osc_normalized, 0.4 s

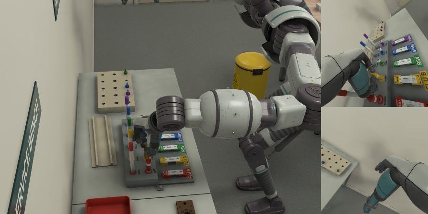R 658 -160 283, 0 0 -100, 100 0 0, 119, tips 21 -14 152, 30 130 154, 6 130 155. L 709 613 70, 14 2 -99, -48 88 -5, 3, tips 21 -40 133, 27 -72 136, 9 -56 79. Camera 792 1739 1014, -10 -82 -57, -99 11 1

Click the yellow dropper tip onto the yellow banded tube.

[0.000, -0.001, 0.000, 0.000, 0.000, 0.000, -1.00, 0.000, 0.000, 0.000, 0.000, 0.000, 0.000, 0.000, 0.000, 0.000, 0.000, -0.001, 0.002, 0.000, 0.000, 0.000, 0.75, 0.009, 0.061, 0.002, -0.008, -0.081, -0.004, 0.000, 0.006, 0.035]
